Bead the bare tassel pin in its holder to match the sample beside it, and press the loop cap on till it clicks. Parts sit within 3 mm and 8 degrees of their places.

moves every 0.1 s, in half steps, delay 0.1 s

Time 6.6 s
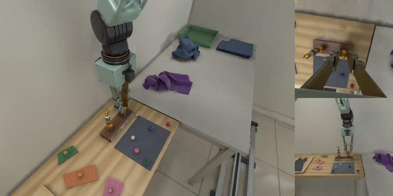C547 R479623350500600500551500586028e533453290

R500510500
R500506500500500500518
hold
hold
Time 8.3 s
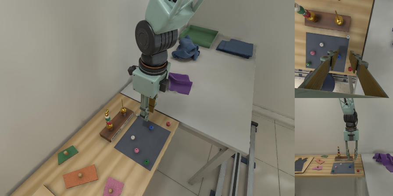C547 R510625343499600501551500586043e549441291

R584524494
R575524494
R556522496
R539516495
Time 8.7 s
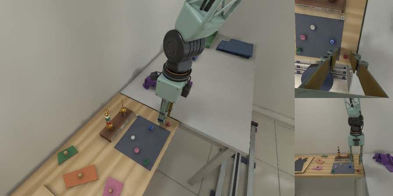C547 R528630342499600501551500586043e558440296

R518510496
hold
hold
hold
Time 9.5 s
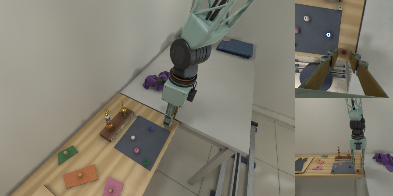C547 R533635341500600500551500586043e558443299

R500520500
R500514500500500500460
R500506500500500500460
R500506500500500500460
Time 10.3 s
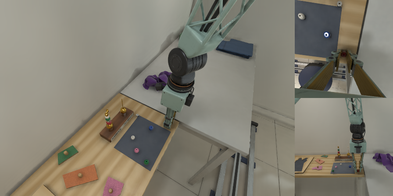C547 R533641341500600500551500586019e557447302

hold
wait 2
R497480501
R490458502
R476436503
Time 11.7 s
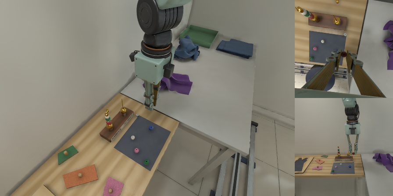C547 R507610345501600500551500586019e552434286

R400468518
R410478516
R423488514
R443498511
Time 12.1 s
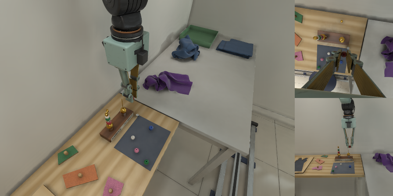C547 R487603349502600500551500586019e543438283

R461502507
R482504504
R495502502
hold
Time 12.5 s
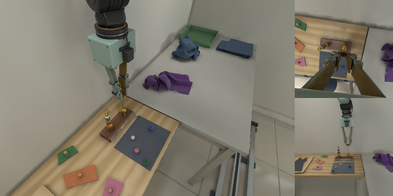C547 R478603350501600500551500586019e539442284

hold
R500506500
R500510500
R500514500
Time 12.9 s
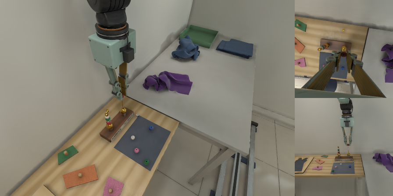C547 R478603350500600500551500586019e539442284

R500516500
R500522500
R500530500
R500540500
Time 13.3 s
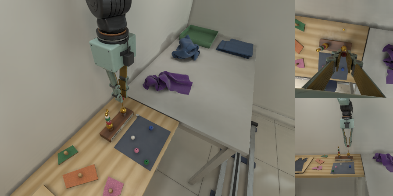C547 R478607350500600500551500586019e538444285

R500550500
R500550500
R500542500
R501530498
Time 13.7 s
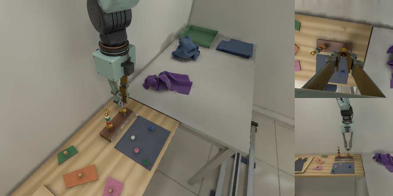C547 R478616350500600500551500586019e535449288

R500522500
R500512500
R500504500500500500519
R500502500
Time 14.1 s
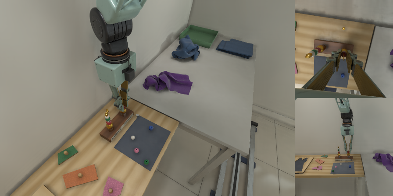C547 R478621350500600500551500586019e534452289

hold
hold
hold
hold
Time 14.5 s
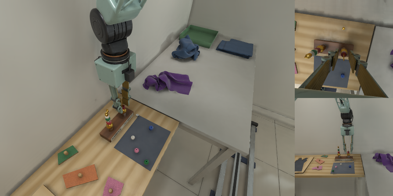C547 R478622350500600500551500586038e534452290

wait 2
R516496490
R536494483
R557498485
R567512492
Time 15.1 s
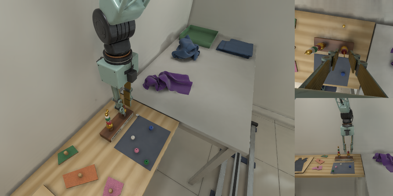C547 R482621348500600500551500586038e536450289

R557536512
R536550530
R522552532
R515536519
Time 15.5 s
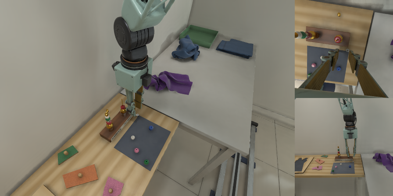C547 R493627350499600500551500586038e540450293

R509514509
hold
R500502500
hold
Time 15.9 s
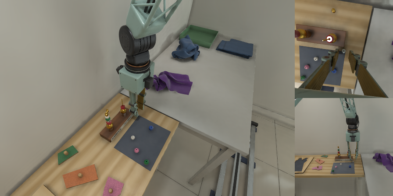C547 R495632353500600499551501586038e540454297

hold
hold
R501514498494500490500
R502528496488500480500
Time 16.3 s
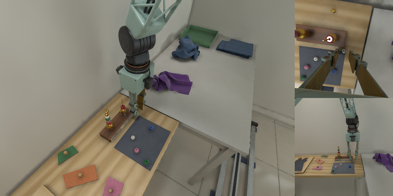C547 R495632353500600500551500586038e540454297

R500536500487500477500
R499530502489500478500
R496520503
R497516501498500495462
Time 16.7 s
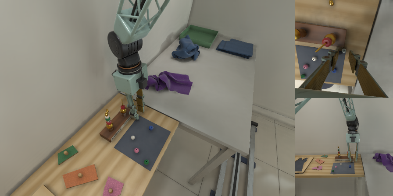C547 R496638353514599491551501586038e533466301

R503506499
R500506500
hold
hold
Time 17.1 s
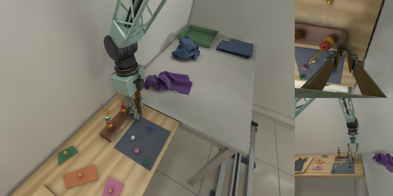C547 R495640353517598490551500586018e531469301

hold
hold
R500482500503500508500
R501460498504500513500
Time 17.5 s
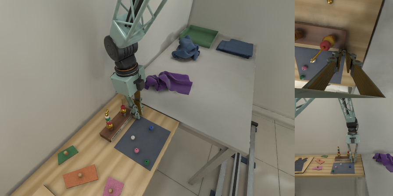C547 R495640353516598490551500586014e531468301

R501434498506500519500
R496422498503500520500
R493408496502500517500
R486402497502502517500
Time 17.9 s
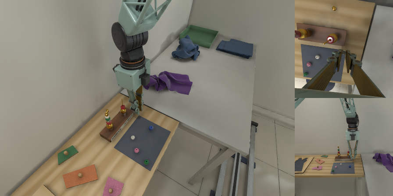C547 R495628353505600495550502586014e539455297

R475406496499502511500
R464414495495500504500
R450436492
R446456490
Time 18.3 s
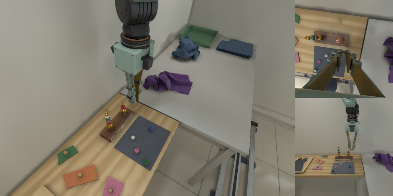C547 R490609352496600496551505586014e546441289

R452484493
R467498494499500502500
R483504498
hold
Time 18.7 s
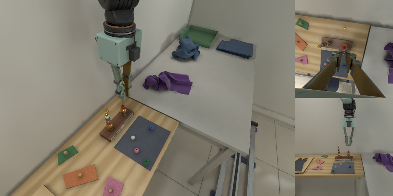C547 R481603350497600495551506586014e542442286

hold
hold
R498504499
R498510499
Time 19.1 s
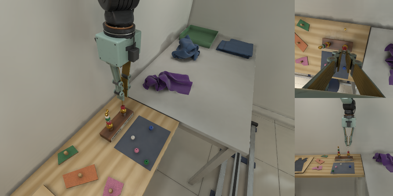C547 R480603350496600495551507586014e542442286

R498516499
R500518500
R500524500
R500530500
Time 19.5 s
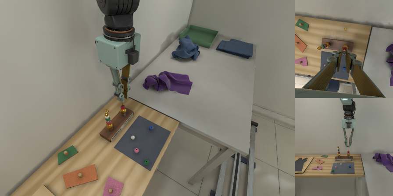C547 R480606350496600495551507586014e541443287

R500540500
R500544500
R500538500
R500522500
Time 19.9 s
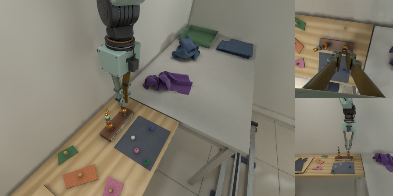C547 R480614350496600494551507586014e539448290

R501510498
R500506500500500500527
R500504500
hold
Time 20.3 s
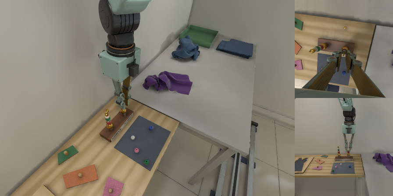C547 R480617349496600495551507586014e538449291

R500500500
hold
hold
hold
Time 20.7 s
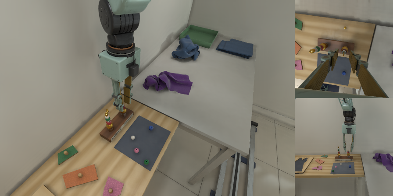C547 R480617350496600495551507586042e538450291

hold
R514496487506500497500
R529492470511500492500
R539494446510500494500
R543502430
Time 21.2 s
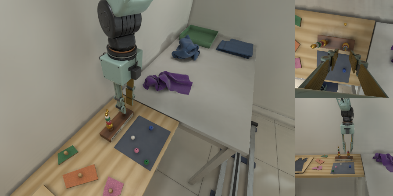C547 R484616345499600499551501586042e538446288

R547512414
R545518404
R542526402
R539528403
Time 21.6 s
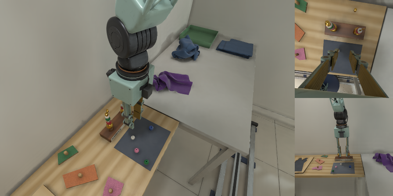C547 R494620327499600501551500586042e540438280

R538530405
R537532407
R534534414
R532532426
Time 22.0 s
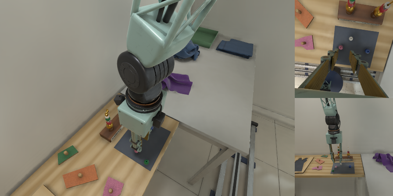C547 R502626307499600502551499586042e538434273

R525526443
R518520462
R509510482
hold
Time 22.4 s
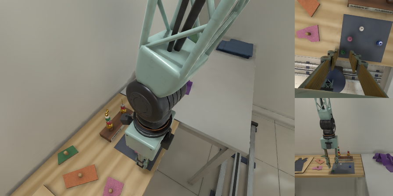C547 R506631296499600501551499586042e535435271

hold
R500500500
R498504499
R500516500
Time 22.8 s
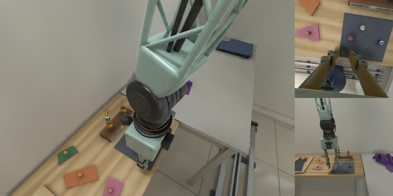C547 R507632296500600500551500586042e535435271

R499530502
R499534502
R500530500
R500520500
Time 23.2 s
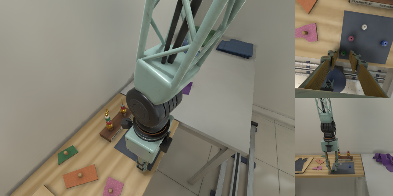C547 R506637296500600500551500586042e532439273

R500512500500500500460
R501506498500500500460
R500506500500500500460
R500504500500500500460
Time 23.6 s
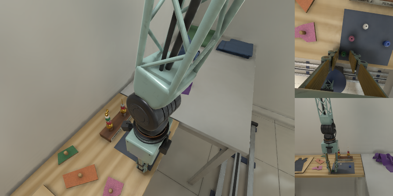C547 R506640296500600500551500586034e531442275

hold
hold
hold
hold
R498478504
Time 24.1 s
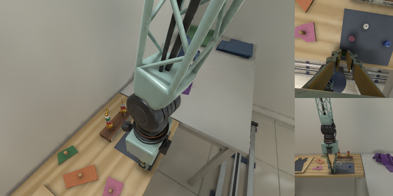C547 R506640296500600500551500586018e530442275

R494456511
R489434526
R478428543
R470424559
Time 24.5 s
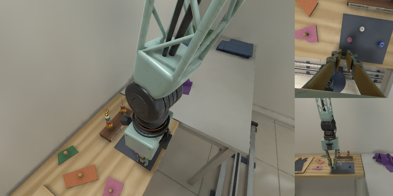C547 R505632299499600500551500586018e535436272

R463424571
R458432582
R457438588
R455446591
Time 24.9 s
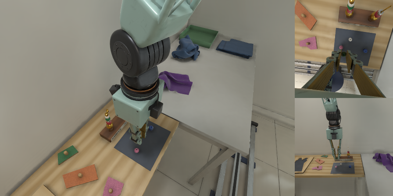C547 R498616313500600499551501586018e541430271

R454454593
R450462596
R449470598
R455480587
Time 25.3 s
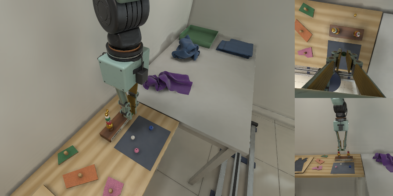C547 R488605332501600498551501586018e542433276

R461490575
R471500555
R481504537
R491504518
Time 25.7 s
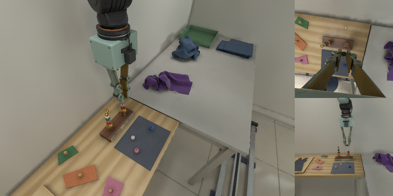C547 R480602348501600498551501586018e539441283

hold
R500500500
hold
hold
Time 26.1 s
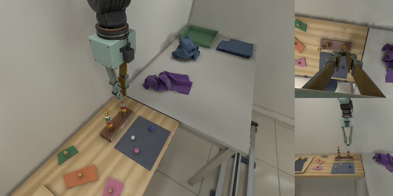C547 R478603350500600500551500586018e539442284

R499506502
R499510502
R500514500
R500516500
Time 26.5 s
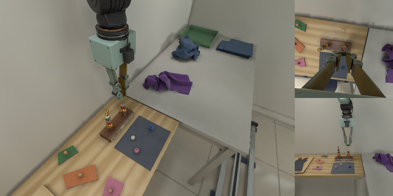C547 R478604350500600500551500586018e539442284

R500520500
R500526500
R500532500
R500534500502500501500
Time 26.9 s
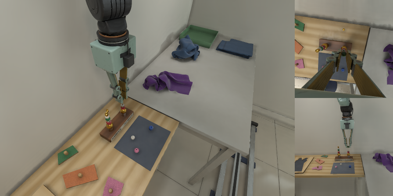C547 R478608350500600500551500586018e538445286

R500530500
R500518500
R500510500
R500506500500500500521
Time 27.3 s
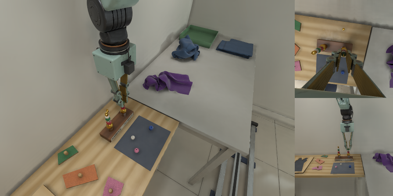C547 R478614350500600500551500586018e536448287

hold
hold
hold
hold
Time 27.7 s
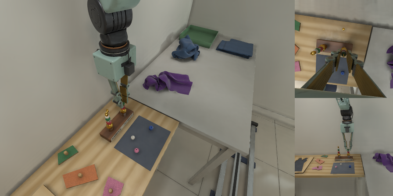C547 R478615350500600500551500586029e536448287

hold
hold
hold
R517496489
R534494475
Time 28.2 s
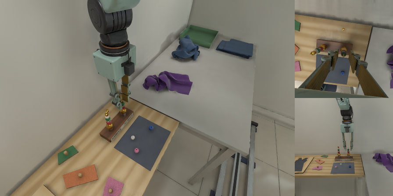C547 R479615350500600500551500586039e536448287

R548498455
R550512438
R539534425
R524550420
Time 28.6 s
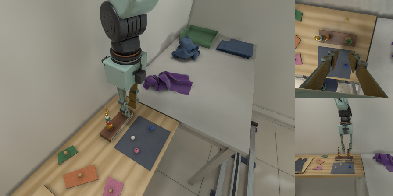C547 R488616340499600501551500586039e540441284

R509564426
R503558438
R502548456
R507534470
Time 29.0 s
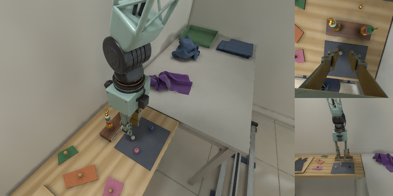C547 R491629325500600501551499586039e535443281

R504514484
R501504494
hold
hold
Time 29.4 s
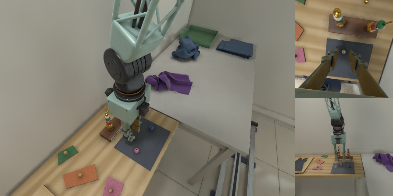C547 R491632322500600501551500586039e533444281

R500516500
R500532500
R500538500
R500530500
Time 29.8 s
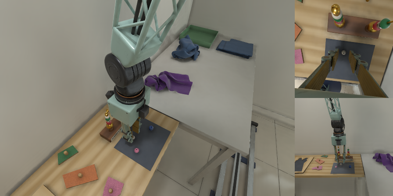C547 R491636322500600500551500586039e532447282

R500520500
R500514500500500500461
R500508500
R500504500
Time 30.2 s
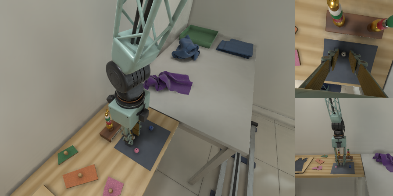C547 R491640322500600500551500586039e530450284

hold
hold
hold
hold
